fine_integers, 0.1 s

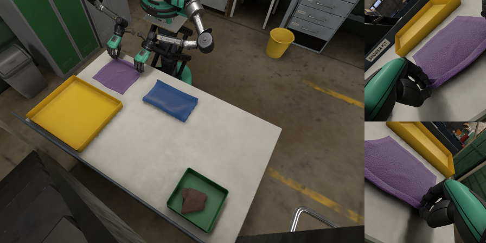R 426 -111 34, 19 0 -98, 98 4 19, 0, tips 16 43 122, 21 58 124, 4 57 124, -13 55 121, -28 57 109. L 430 89 35, 18 -3 -98, -97 14 -19, 2, tips 16 -40 122, 20 -57 125, 4 -57 124, -13 -54 122, -28 -56 109. Base. Camera 1132 835 1044, -43 -25 -86, -52 85 1
42639,-11065,3433,20724,21618,1976,0,1603,4271,12151,2121,5800,12412,417,5676,12385,-1255,5524,12148,-2762,5693,10917,42983,8860,3473,-19807,22763,-2208,175,1584,-4032,12206,2038,-5732,12506,413,-5682,12357,-1251,-5441,12189,-2790,-5629,10939,0,0,0

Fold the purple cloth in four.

46147,-11352,6769,20949,21847,1553,0,1612,4874,11930,2052,5232,12264,421,5571,12338,-1256,5473,12148,-2762,5595,10917,46519,8695,6812,-19988,22970,-1719,0,1641,-4839,11880,2038,-5112,12301,413,-5589,12365,-1251,-5371,12188,-2780,-5665,10938,-4,1,0
